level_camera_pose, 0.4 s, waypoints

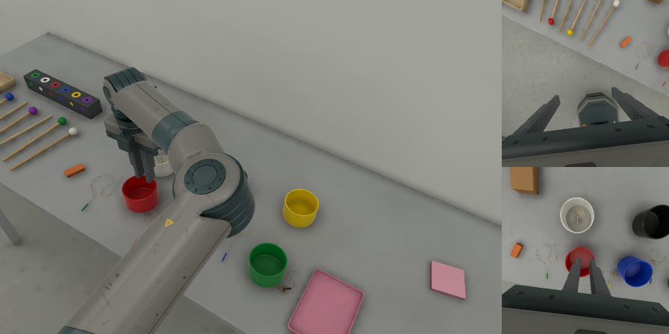R -208 733 628, 1 100 2, 91 0 -42, 20. L -620 592 549, 0 100 0, 100 0 7, 128. Camera 1630, 5 74 67, 100 -7 0
R448683407501600502591500458020 L345648387500600500600500507128

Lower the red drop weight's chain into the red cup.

R445689372500600500591500458020
